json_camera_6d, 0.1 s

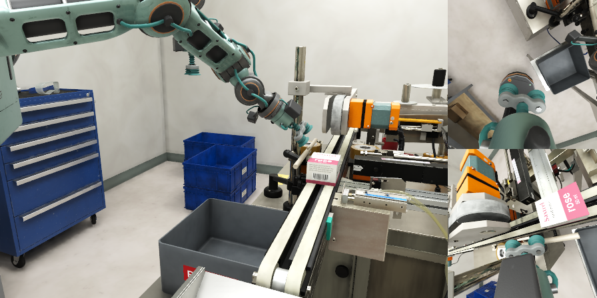R 208 -34 855, 78 58 23, -32 69 -65, 40. L -85 -202 917, 1 96 27, 36 25 -90, 40. Camera 499, -1 -96 -27
{"right": {"position": [0.208, -0.034, 0.855], "rotation": [0.535, -0.429, -0.728, -0.323, 0.692, -0.645], "gripper": 0.040}, "left": {"position": [-0.085, -0.202, 0.917], "rotation": [0.934, -0.102, 0.344, 0.358, 0.246, -0.901], "gripper": 0.040}}

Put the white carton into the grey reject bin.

{"right": {"position": [0.204, -0.036, 0.836], "rotation": [0.588, -0.321, -0.743, -0.429, 0.655, -0.622], "gripper": 0.040}, "left": {"position": [-0.085, -0.202, 0.917], "rotation": [0.933, -0.102, 0.344, 0.359, 0.246, -0.901], "gripper": 0.040}}
